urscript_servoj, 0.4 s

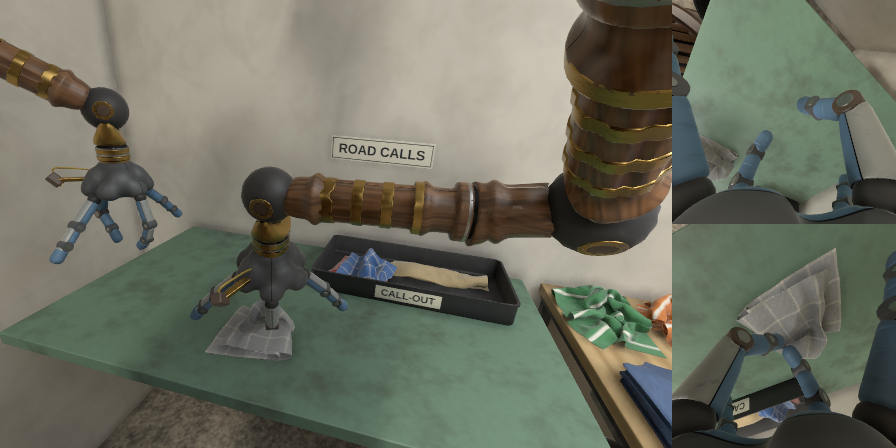R joints 33 54 -116 119 31 -83 71, 467 47 71, 26 12 -96, 87 41 29, 3, tips 0 -12 176, 141 0 162, 0 11 175, -140 0 162. L joints 73 91 -123 117 75 -61 -49, 517 429 147, 0 0 -100, 11 99 0, 55, tips 0 37 179, 146 0 157, 0 -37 179, -146 0 157. Torso joints 478. Base. Camera -42 -196 485, 90 22 -36, 26 -96 6
servoj([0.5793, 0.9436, -2.0199, 2.0850, 0.5339, -1.4555, 1.2421]) # right
rq_move(251) # right
set_thumb([0.000, -0.012, 0.176]) # right
set_index([0.141, 0.000, 0.162]) # right
set_middle([0.000, 0.011, 0.175]) # right
set_ring([-0.140, 0.000, 0.162]) # right
servoj([1.2777, 1.5954, -2.1385, 2.0423, 1.3070, -1.0580, -0.8483]) # left
rq_move(184) # left
set_thumb([0.000, 0.037, 0.179]) # left
set_index([0.146, 0.000, 0.157]) # left
set_middle([0.000, -0.037, 0.179]) # left
set_ring([-0.146, 0.000, 0.157]) # left
set_torso([0.478])
set_base([0.000, 0.000, 0.0000])

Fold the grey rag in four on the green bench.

servoj([0.5803, 0.9000, -2.0529, 2.0354, 0.4588, -1.4411, 1.3077]) # right
rq_move(234) # right
set_thumb([0.000, -0.017, 0.178]) # right
set_index([0.146, 0.000, 0.158]) # right
set_middle([0.000, 0.018, 0.179]) # right
set_ring([-0.146, 0.000, 0.158]) # right
servoj([1.2766, 1.5933, -2.1402, 2.0403, 1.3051, -1.0573, -0.8480]) # left
set_index([0.147, 0.000, 0.157]) # left
set_ring([-0.146, 0.000, 0.158]) # left
set_torso([0.479])
set_base([0.000, 0.000, -0.0004])
